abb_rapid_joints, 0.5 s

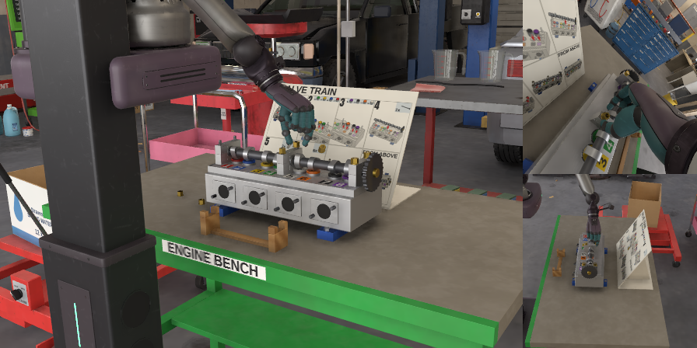R joints -47 69 -44 109 15 21 92, 465 -41 178, 0 0 -100, 14 -99 0, 13, tips 15 27 124, 15 66 125, 6 44 72, -10 40 66, -21 39 59. Torso joints 912. Base. Camera -734 -826 499, 77 57 -27, 59 -81 -3
MoveAbsJ [-47.2,69.4,-43.9,109.2,14.8,21.3,91.7], vmax, fine, tool0;
g_MoveTo 13.2;
Set_thumb [15.2,26.8,124.3];
Set_index [15.1,66.4,125.4];
Set_middle [6.1,43.8,71.9];
Set_ring [-9.7,40.1,65.6];
Set_little [-21.0,38.8,58.8];
Set_torso [911.6];
Set_base [0.0,0.0,0.0];

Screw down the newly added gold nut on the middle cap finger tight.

MoveAbsJ [-32.1,66.4,-40.5,124.9,-25.4,-43.7,57.0], vmax, fine, tool0;
g_MoveTo 13.1;
Set_thumb [15.3,26.2,124.4];
Set_index [14.6,66.2,125.2];
Set_middle [6.2,43.7,74.5];
Set_ring [-9.8,40.3,65.2];
Set_little [-21.1,38.8,59.6];
Set_base [0.0,0.1,0.0];
